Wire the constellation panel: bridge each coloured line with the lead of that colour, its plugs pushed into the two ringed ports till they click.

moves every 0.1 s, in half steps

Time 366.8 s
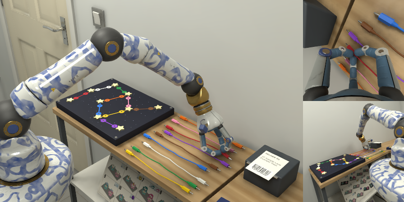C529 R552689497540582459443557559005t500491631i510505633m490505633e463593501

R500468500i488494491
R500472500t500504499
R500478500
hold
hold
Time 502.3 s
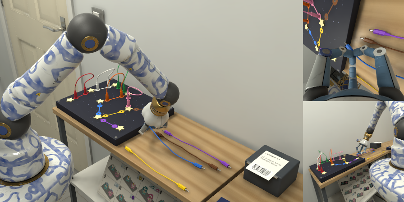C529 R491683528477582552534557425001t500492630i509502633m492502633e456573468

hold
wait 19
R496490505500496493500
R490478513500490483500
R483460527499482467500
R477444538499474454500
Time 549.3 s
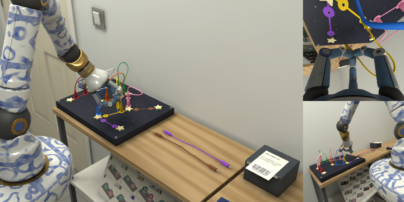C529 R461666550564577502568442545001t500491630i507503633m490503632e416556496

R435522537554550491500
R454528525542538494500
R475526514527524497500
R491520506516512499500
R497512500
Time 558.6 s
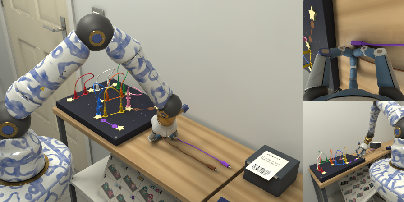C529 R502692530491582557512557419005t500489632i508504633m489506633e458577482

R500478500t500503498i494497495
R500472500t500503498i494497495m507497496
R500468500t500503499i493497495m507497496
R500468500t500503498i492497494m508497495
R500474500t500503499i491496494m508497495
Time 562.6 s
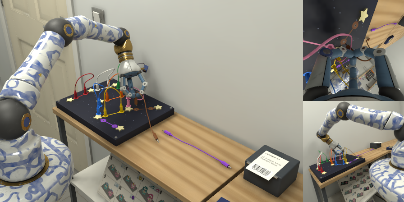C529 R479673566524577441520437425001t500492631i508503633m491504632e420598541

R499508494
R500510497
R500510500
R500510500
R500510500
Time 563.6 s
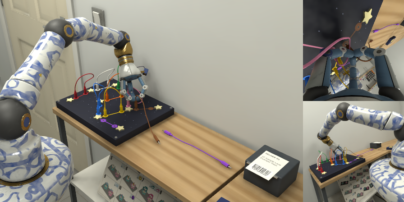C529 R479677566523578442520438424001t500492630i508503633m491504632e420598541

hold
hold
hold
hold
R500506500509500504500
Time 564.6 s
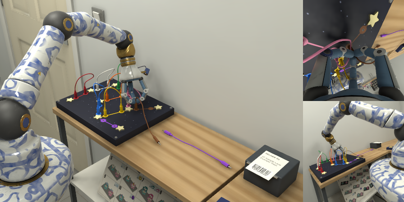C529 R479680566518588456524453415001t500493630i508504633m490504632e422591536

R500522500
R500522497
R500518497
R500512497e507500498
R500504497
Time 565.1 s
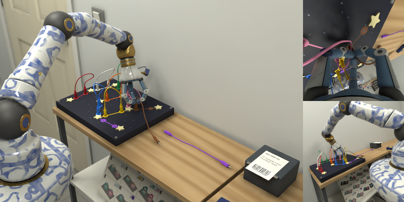C529 R479680567518588456524453415002t500493629i508504632m490505632e423591536

R500498497
R500496497
R500496497
hold
hold
R500496500
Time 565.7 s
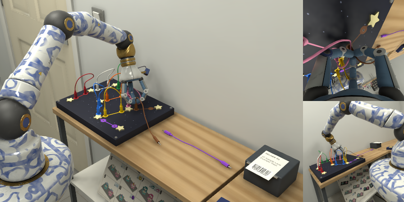C529 R479680566517588456524453415001t500492631i508503633m490503632e423590536

R500494500t500499499i494498494m506499495
R498490503t500488503i507505498m495506499
R497484508t500481503i515510499m487510500
R496472515500498500500t500482503i517512501m484511501
R494458521499492504500t500490500i512508501m489507501
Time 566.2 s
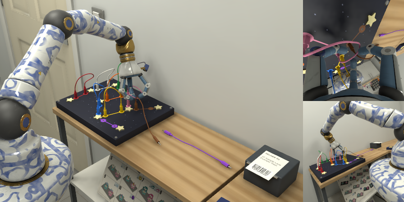C529 R479675569518588456525453415034t500474634i521512632m479512632e422590536

R493438520494478511500
R495418516492460517500t500494501i499499500m501499500
R498398509488440526500t500498501i493496498m507496498
R500388500484424535500t500497500i500500501m499500500
R506394485480414540500t500503499i502501501m498501501
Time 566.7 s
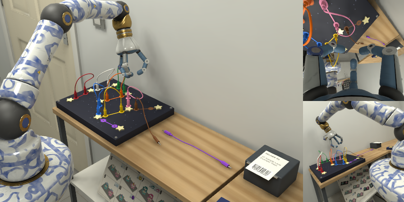C529 R478653571519588457566456440035t500470634i520512631m480512631e423583531

R514410468480410540500m496502501
R525436439477408541500
R536462412476408542500
R544484393476408542500
R547496383476408542500
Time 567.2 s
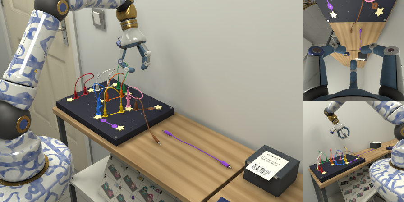C529 R486638550523587457595489529039t500472633i523514633m476514632e424569515

R546504385475406541500
R543516395475406541500
R534540418472408541500
R523566442472410541500
R511596471472410541500
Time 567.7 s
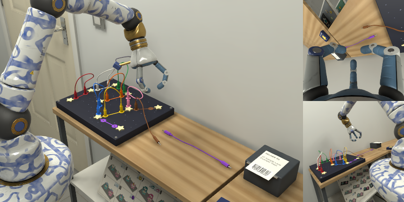C529 R495649527527586457536533587039t500472633i523514633m476514633e427561501

R503614490473410540500
R500620497474414538500
R500618497475420537500
R502602494479434529500
R503580492484450521500
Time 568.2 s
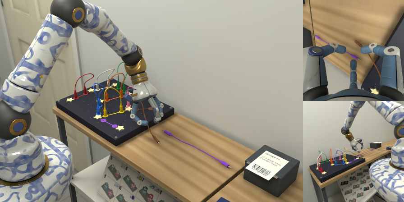C529 R496679526530585457460552575039t500472633i523514633m476514632e438570506

R500552493490470513500
R502530494498486506500
R501512496
R500502497500500500500
hold
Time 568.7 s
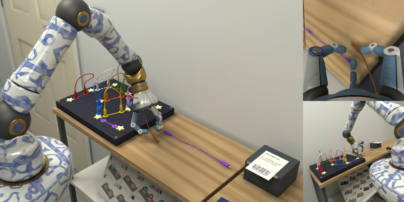C529 R496685525530585457450552570039t500472633i523514633m476514632e441573508

hold
R504506495500502500500t500504500i497498500m502499500
R507512490500506500500t500506500i495497500m504498500
R506516492m504498500
R504518495500504500500t500504500i495497500m504498500
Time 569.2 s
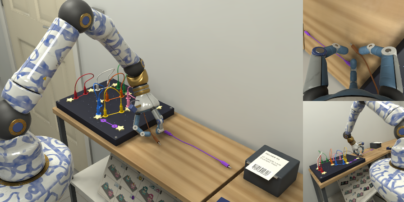C529 R497687524529585457453552571029t500478633i519511633m479512632e442575509

R501518496t500503500i495497500m504498500
R501518498t500503500i495497500m504498500
R499514502t500503500i495497500m504498500
R499508502t500504500i495497500m504497500
R499504502t500504500i495497500m504497500
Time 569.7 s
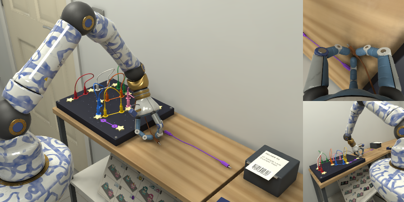C529 R497691523528585456453552571017t500483633i512507633m485509633e443577510

R500504500t500504499i495497499m504497500
R500502500t500505499i495497499m504498500
Rt500505500i495497500m505498500
Rt500504500i496498500m505498500
Rt500499500i499500499m501500499
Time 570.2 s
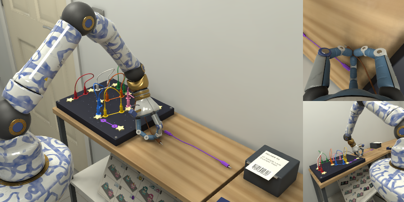C529 R497691524528585456453552571006t500488633i508504634m489506634e444577510

R500494500t500502498i495497495m505497496
R500486500t500505496i491495492m509495493
R501478498t500507495i489494491m511494491
R501472498t500507496i488494491m512494491
R501468498
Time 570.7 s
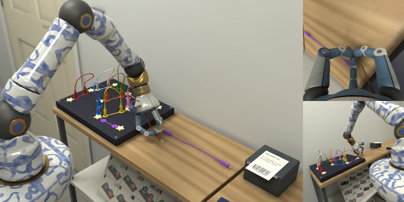C529 R497687523528585456453552571005t500490631i508503633m489506633e442575509

R500468497
R501472498
R501480498
R501490498
R500496500
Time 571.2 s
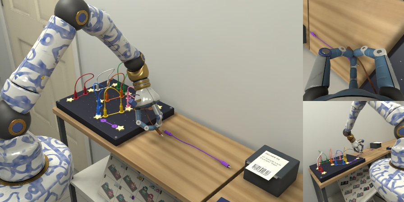C529 R497681523528585456453552571004t500491630i508504633m489506633e440572506

hold
hold
hold
hold
hold
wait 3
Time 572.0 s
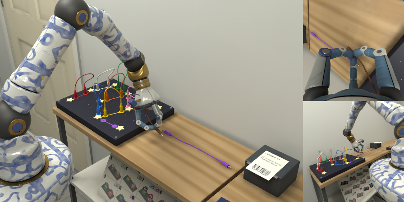C529 R497681523528585456453552571004t500491630i508503633m489506633e440572506

hold
hold
hold
Rt500505497
hold
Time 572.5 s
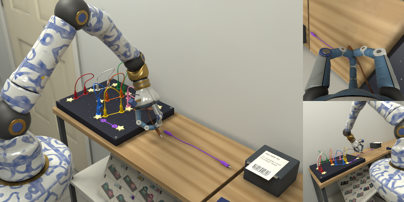C529 R497681523528585456453552571002t500492630i507503633m490504632e440572506

R498496509504500505500
R498492523509498512500
R496484542519496522500
R493478560526494532500i488495491
R493474577531492538500
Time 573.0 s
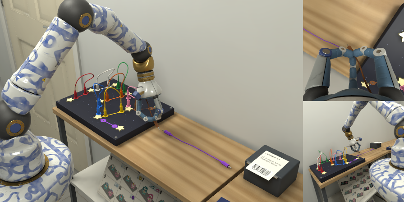C529 R496677534513595470443532576002t500492630i507503633m490504632e443572502

R493474587536492542500
R492472588542492544500
R493472587543492542500e557540470
R492476584543490539500
R493484580541492538500
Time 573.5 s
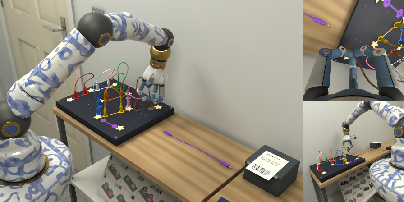C529 R493671558478597505434481573002t500492630i507503633m490504632e456581496

R495494564536494532500
R497504545529496524500
R497512528521496516500
R498514513511498508500
R499510504505500504500
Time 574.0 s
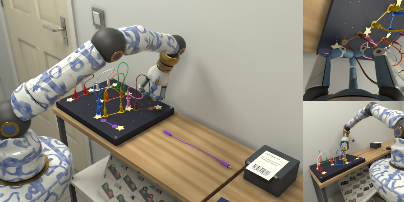C529 R492673567462590522437458565002t500492630i507503633m490504632e465591495

hold
hold
hold
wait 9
R502506501502500494500
R502512501506500489500
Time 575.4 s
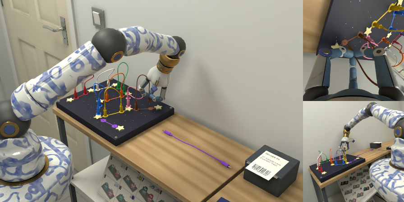C529 R492674567464590523436458565002t500492630i507503633m490504632e465591494

R500514500504500491500
R500512500
R502510501
R500510500
R500510500
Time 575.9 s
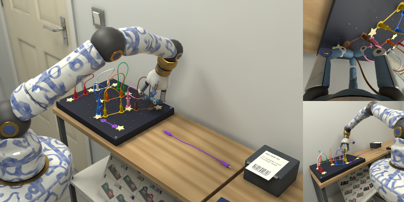C529 R492677568467591525434459564002t500492630i507503633m490504632e465590494

R500508500
hold
hold
R500502500
hold
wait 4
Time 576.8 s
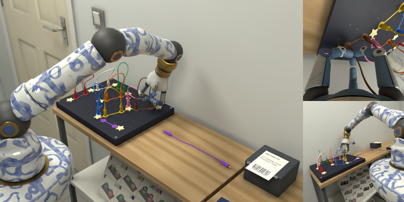C529 R492678568467591525434459564002t500492630i507503633m490504632e465591494

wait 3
R500502500
R500506500
R501510498
R502514497
R502514497
R503518500
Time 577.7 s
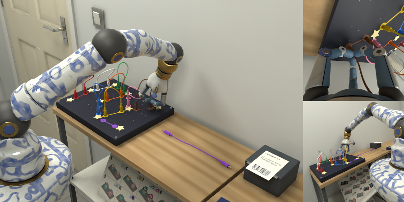C529 R493680567467591525435459564002t500492630i507503633m490504632e466592494

R500522500
R500520500
R499522502
R499520502
R499514502
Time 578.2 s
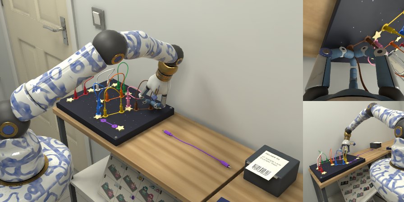C529 R493681567468591525434459564002t500493629i508504631m490505631e466593494

R499506502
R499500502
R499498502
R499496502
hold
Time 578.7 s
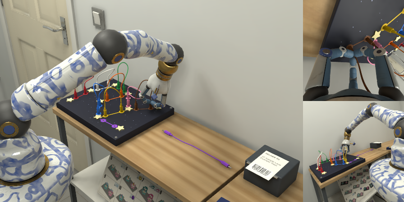C529 R493680567467591525435459564002t500492630i507503633m490504632e466592494

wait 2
R500496500t500499499i495498494m506499495
R503490500t500488503i507505499m495505499
R506484495t500482504i516510500m487509501
R511474488500502500500t500483503i517512501m485510502
R516464485498508503500i512508501
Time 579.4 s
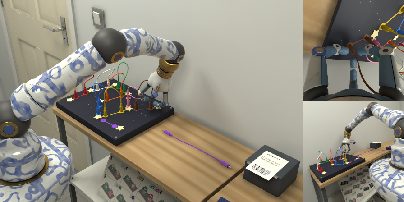C529 R494677566467591525435459564029t500476634i519510632m481511632e465591493

R518456479492524507500t500496499m495503500
R520458473486542512500
R521466466479564522500
R521478458474582528500
R521490451472592531500
